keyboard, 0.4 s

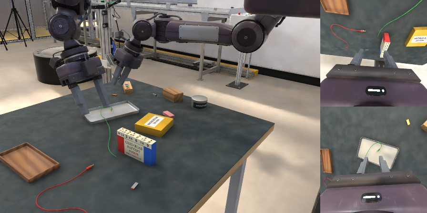R -149 308 913, -43 90 1, 52 24 82, 32. L -166 282 628, 35 91 -25, 58 0 81, 60. Base. Camera 439, 1 41 91, 100 -2 0

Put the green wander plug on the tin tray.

esc
